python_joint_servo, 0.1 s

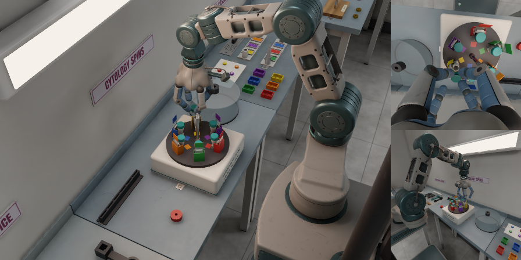R joints 82 -83 23 95 1 62 -50, 489 -161 187, 0 -1 -100, 65 76 -1, 19, tips 0 -18 157, 21 0 158, 0 20 158, -44 0 158. Torso joints 592. Base. Camera 25 736 1055, 33 -64 -69, -89 -45 -1
arm.servo_j([1.430, -1.449, 0.403, 1.657, 0.021, 1.082, -0.868])
arm.gripper.move(0.019)
arm.move_thumb(0.000, -0.018, 0.157)
arm.move_index(0.021, 0.000, 0.158)
arm.move_middle(0.000, 0.020, 0.158)
arm.move_ring(-0.044, 0.000, 0.158)
torso.move(0.592)
base.move(0.000, 0.000, 0.000)

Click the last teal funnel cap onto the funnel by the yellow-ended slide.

arm.servo_j([1.449, -1.463, 0.408, 1.695, 0.005, 1.040, -0.866])
arm.gripper.move(0.004)
arm.move_thumb(0.000, -0.015, 0.156)
arm.move_middle(0.000, 0.015, 0.157)
